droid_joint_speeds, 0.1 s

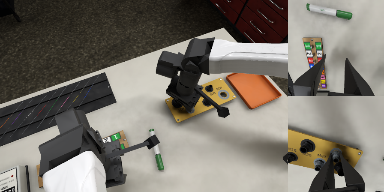R joints 36 43 65 72 90 15, 381 -49 36, 0 0 -100, -36 93 0, 19. L joints 2 3 106 71 90 72, 331 246 101, 0 -1 -100, -94 34 0, 51. Camera 241 217 612, 42 -23 -88, -52 -85 -3

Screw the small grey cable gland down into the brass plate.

[-0.16, -0.17, 0.30, -0.10, 0.00, 1.81, 0.88, 0.00, 0.00, 0.00, 0.00, 0.00, 0.00, 0.32]
